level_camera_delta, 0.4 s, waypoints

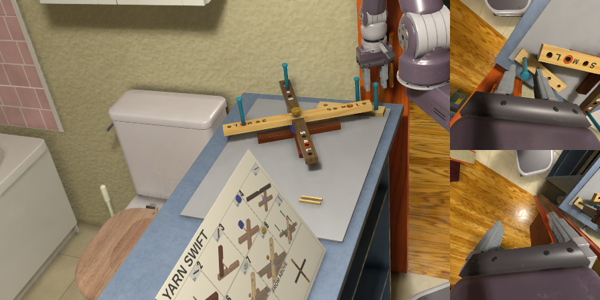R 590 767 1627, 0 100 0, -96 0 -30, 94. L 293 968 1631, 0 100 0, -99 0 -10, 39. Base. Camera 1078, -9 57 82, 99 16 0

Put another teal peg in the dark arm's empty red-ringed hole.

R500500500 L500502500500500499500 B500500500
